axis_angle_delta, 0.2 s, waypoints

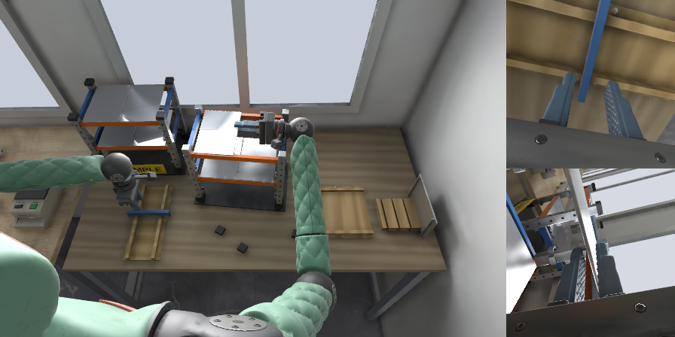R 806 -125 294, 0 100 1, 0 -1 100, 14. L 590 210 109, 0 0 -100, -100 -10 0, 32. Base. Camera 51 -285 1107, 58 9 -81, 11 -99 -3

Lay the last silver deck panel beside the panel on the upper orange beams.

right position: 0.0 -1.6 0.0; rotation: -0.50 0.55 -0.67 0.4
left position: 0.0 0.0 0.0; rotation: 0.98 -0.21 0.05 0.1
